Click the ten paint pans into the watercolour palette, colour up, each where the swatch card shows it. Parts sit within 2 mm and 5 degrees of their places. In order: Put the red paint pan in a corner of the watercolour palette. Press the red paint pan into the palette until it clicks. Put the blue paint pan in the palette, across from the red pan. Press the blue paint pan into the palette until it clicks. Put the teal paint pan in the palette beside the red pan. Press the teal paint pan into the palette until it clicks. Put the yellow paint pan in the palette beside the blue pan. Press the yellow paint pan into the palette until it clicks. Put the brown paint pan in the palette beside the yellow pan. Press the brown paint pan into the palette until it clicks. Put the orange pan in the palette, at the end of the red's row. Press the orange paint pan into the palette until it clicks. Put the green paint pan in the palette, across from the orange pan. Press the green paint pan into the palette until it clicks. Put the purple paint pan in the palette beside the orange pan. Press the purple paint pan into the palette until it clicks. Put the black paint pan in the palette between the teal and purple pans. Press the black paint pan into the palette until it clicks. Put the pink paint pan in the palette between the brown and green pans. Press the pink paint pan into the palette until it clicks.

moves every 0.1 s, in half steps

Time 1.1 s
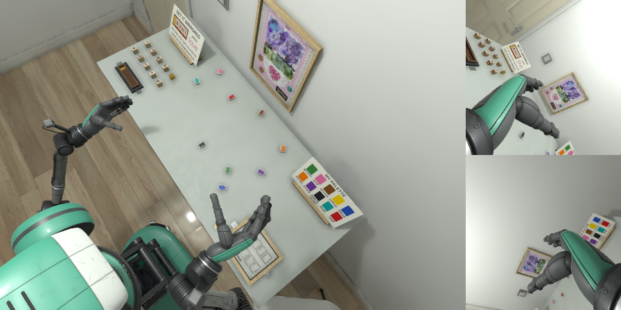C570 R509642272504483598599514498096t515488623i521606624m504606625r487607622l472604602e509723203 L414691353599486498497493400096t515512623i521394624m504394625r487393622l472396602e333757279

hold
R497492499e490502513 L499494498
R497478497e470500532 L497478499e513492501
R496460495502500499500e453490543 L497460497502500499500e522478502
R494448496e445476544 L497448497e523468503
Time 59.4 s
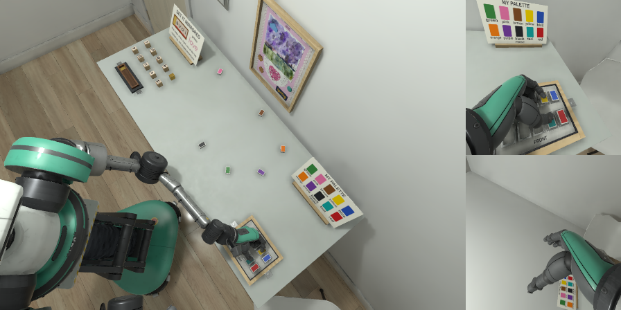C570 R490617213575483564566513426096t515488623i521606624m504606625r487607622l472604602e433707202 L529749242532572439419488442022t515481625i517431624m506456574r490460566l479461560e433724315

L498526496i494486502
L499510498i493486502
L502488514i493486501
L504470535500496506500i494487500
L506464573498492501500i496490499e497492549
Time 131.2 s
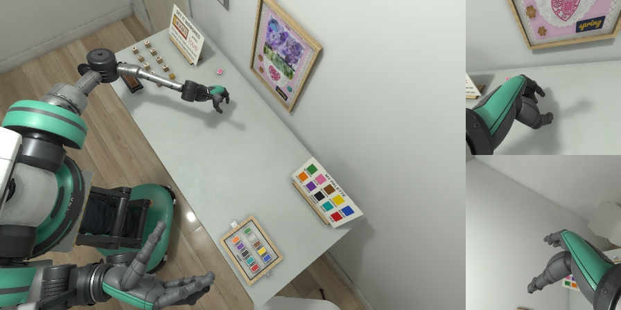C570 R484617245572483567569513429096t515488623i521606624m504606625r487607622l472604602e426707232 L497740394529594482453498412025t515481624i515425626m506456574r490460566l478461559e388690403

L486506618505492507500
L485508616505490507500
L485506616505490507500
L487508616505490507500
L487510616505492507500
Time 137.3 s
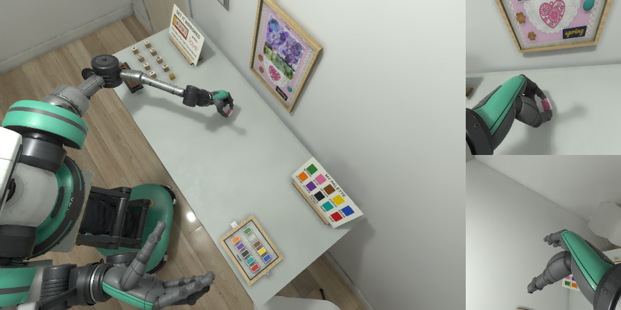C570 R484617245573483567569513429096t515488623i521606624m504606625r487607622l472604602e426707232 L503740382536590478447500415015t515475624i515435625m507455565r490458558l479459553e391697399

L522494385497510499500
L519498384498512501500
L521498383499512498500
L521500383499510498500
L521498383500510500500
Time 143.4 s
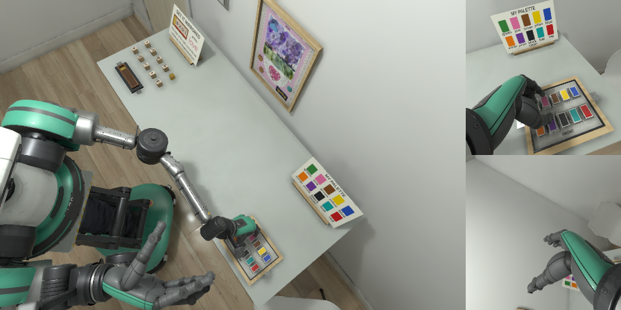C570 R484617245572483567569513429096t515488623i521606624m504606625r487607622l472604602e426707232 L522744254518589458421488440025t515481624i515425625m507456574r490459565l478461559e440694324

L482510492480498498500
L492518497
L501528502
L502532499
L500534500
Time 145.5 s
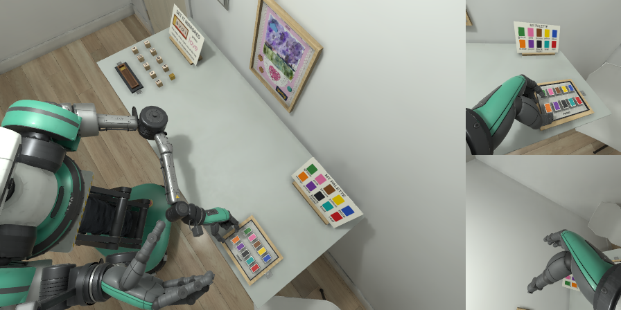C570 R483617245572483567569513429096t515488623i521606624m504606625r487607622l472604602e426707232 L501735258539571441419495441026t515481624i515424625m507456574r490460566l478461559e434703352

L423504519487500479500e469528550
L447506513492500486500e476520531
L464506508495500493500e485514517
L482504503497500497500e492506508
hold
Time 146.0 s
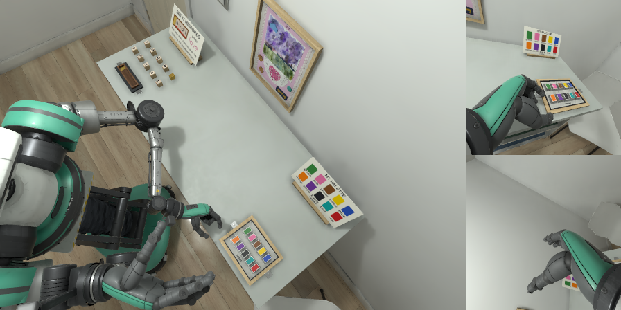C570 R484617245572483567569513429096t515488623i521606624m504606625r487607622l472604602e426707232 L489736261546562436419500441025t515481624i515425625m507456574r490460566l478461559e429708360

hold
hold
hold
hold
hold
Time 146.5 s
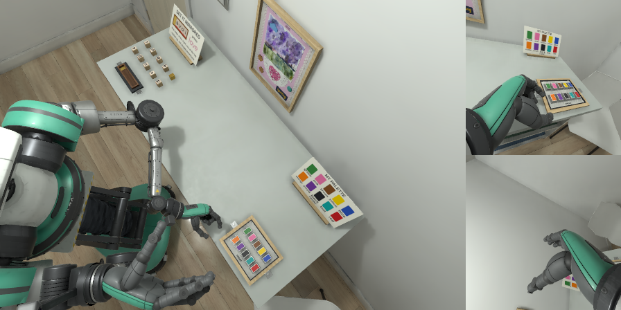C570 R484617245572483567569513429096t515488623i521606624m504606625r487607622l472604602e426707232 L489736261546561436419500441025t515481624i515425625m507456574r490460566l478461559e429708360

hold
hold
hold
hold
hold
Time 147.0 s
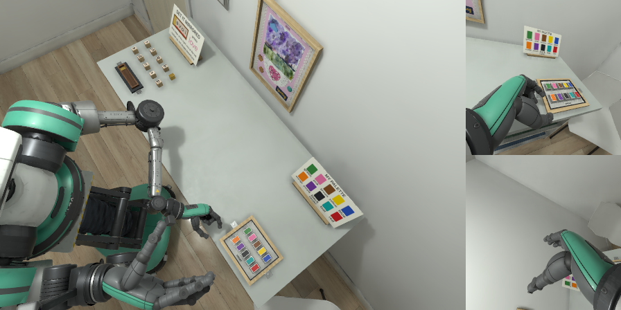C570 R484617245572483567569513429096t515488623i521606624m504606625r487607622l472604602e426707232 L489736261546561436419500441025t515481624i515425625m507456574r490460566l478461559e429708360

done
